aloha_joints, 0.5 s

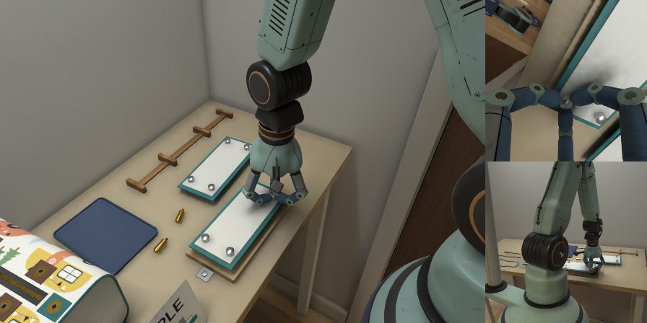R joints 6 22 136 4 15 -20, 312 -34 34, -1 0 -100, 98 18 0, 16, tips 0 -16 132, 14 7 132, -15 8 132. Torso joints 279. Base. Camera 12 346 540, 54 -54 -65, -72 -69 -3
[0.104, 0.386, 2.375, 0.066, 0.254, -0.349, 0.11, 0.000, -0.016, 0.132, 0.014, 0.007, 0.132, -0.015, 0.008, 0.132, 0.279, 0.000, 0.000, 0.000]

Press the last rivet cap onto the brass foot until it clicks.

[0.104, 0.346, 2.377, 0.058, 0.291, -0.341, 0.12, 0.000, -0.016, 0.132, 0.015, 0.007, 0.132, -0.015, 0.008, 0.132, 0.279, 0.000, 0.000, 0.000]
